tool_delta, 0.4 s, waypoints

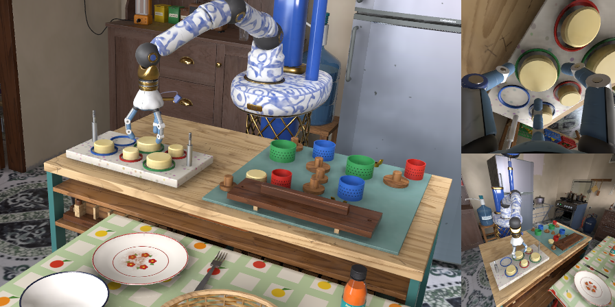R -220 623 1659, 2 100 0, -30 0 -95, 85, tips 0 -51 147, 44 25 147, -44 25 146. Base. Camera 698, 2 38 93, 100 -6 0

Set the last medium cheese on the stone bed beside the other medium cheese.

R499500495500500500501t500499500i500500500m500500500 B500500500
